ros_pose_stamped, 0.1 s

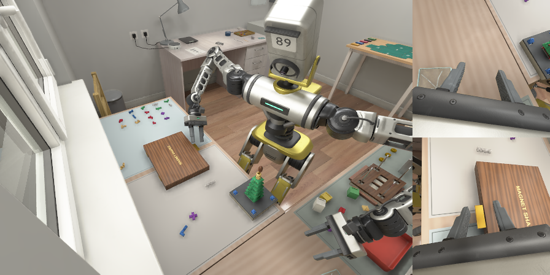R 242 -291 70, 45 57 -69, 89 -21 41, 44. L 345 333 85, 50 -50 -71, -71 -71 0, 60. Base. Camera 763 273 759, -54 -52 -66, -69 72 0
right_pose: {position: {x: 0.2420, y: -0.2911, z: 0.0696}, orientation: {x: -0.674, y: -0.625, z: -0.390, w: 0.060}}
right_gripper: {position: 0.0443}
left_pose: {position: {x: 0.3450, y: 0.3327, z: 0.0849}, orientation: {x: 0.854, y: -0.355, z: 0.352, w: 0.147}}
left_gripper: {position: 0.0599}
base: {forward: 0.0000, left: 0.0000, turn_left: 0.000}

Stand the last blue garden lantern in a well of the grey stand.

right_pose: {position: {x: 0.2405, y: -0.2975, z: 0.0681}, orientation: {x: -0.677, y: -0.618, z: -0.396, w: 0.048}}
left_pose: {position: {x: 0.3449, y: 0.3329, z: 0.0848}, orientation: {x: 0.854, y: -0.355, z: 0.352, w: 0.146}}
